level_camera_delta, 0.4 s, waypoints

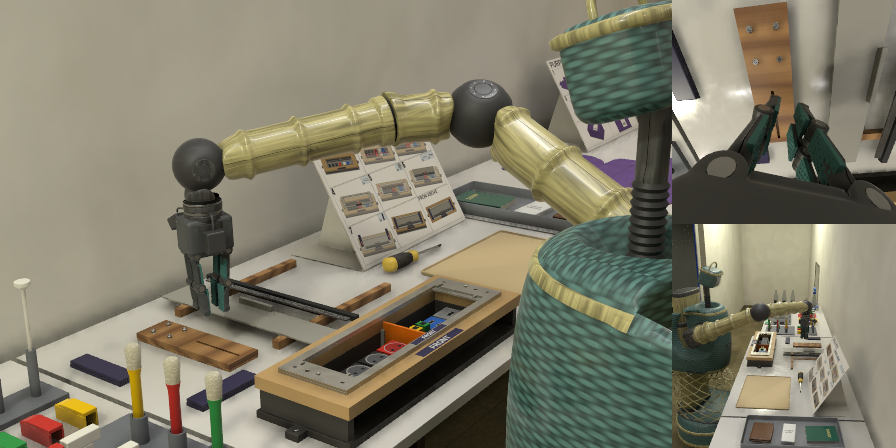R -223 608 1515, 2 100 -1, 86 -1 50, 21. Base. Camera 698, -1 30 95, 100 2 0

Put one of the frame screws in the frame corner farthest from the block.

R381520542501454501500 B500500500
